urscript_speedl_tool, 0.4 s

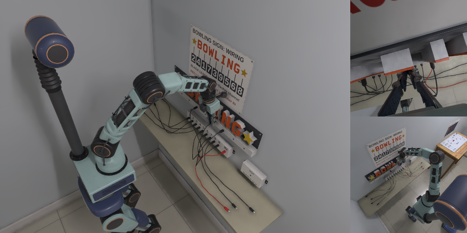R 204 971 999, 20 97 14, 56 0 -83, 12. Base. Camera 1205, 0 68 73, 100 -1 0

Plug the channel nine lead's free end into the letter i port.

speedl(in_tool([-0.015, -0.002, -0.009, 0.01, -0.01, 0.01]), a=5)
rq_move(204)
set_base([0.000, 0.000, 0.000])
